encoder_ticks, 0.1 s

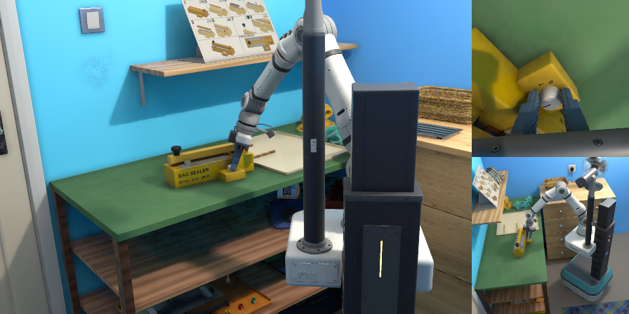R joints -45 27 107 28 38 -78, 398 436 51, -8 33 -94, -98 -22 1, 26. Torso joints 388. Base. Camera -1305 112 624, 94 17 -30, 17 -98 -5
1531,2361,3270,2372,2478,1155,26,388,0,0,2048

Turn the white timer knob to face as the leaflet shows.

1531,2358,3270,2370,2480,1157,39,388,0,0,2048
